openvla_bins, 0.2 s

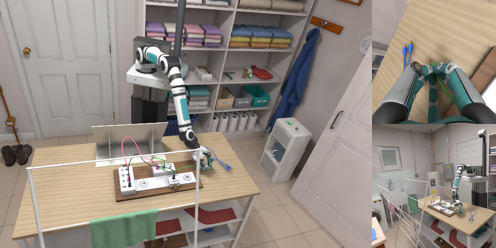R 135 254 1495, 52 75 40, -83 35 42, 8, tips 0 -11 145, 11 -3 145, 10 9 145, -9 8 146, -10 -2 145. Base. Camera 1096, 12 -81 -57

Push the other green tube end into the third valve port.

131 117 120 128 128 128 0 128 128 128 128 128 128 128 128 128 128 128 128 128 128 128 128 128 128
